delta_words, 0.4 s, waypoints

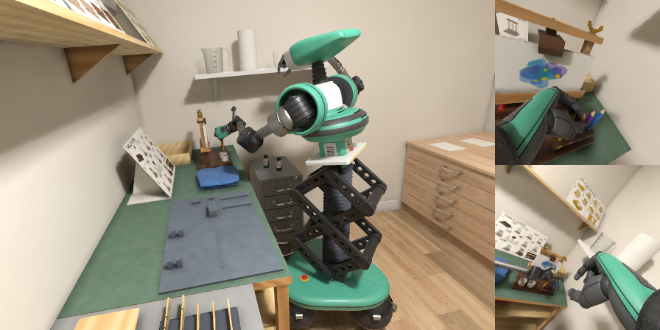R 183 71 1621, -50 86 8, -85 -50 15, 9, tips 15 29 125, 15 64 126, 7 43 74, -10 40 66, -22 39 60. L -193 417 1728, -9 57 81, 99 -1 11, 3, tips 15 -36 125, 24 -54 126, 7 -54 125, -10 -42 56, -22 -42 51. Base. Camera 1315, -3 34 94, 100 8 0

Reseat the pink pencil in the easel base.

R right 0t500500500i500500500m500500500r499500500l500499500 L right 0 close 1t500501500i500499500m500499500r500500500l501501501 B500500500
